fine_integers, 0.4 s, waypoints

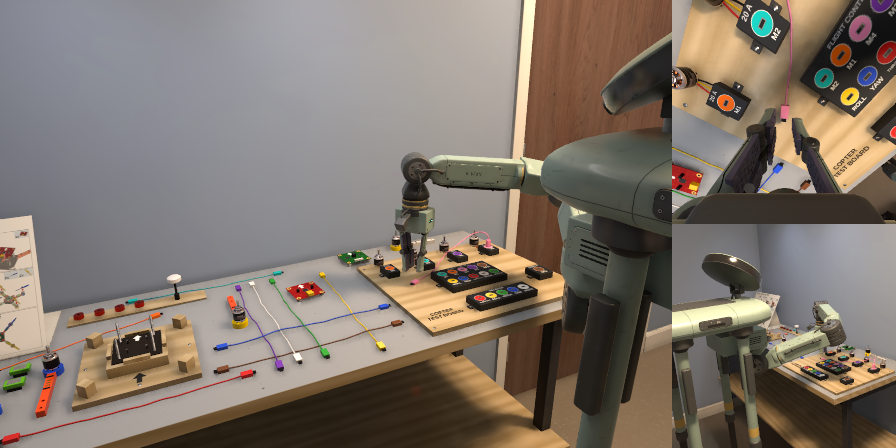R 670 92 70, 0 1 -100, -85 -52 -1, 20. Base. Camera -256 671 539, 88 -35 -31, -38 -92 -5
66997,9237,6991,-27333,15315,47,2032,0,0,0

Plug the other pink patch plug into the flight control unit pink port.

68480,6825,6526,-27338,15317,46,2030,1,1,0
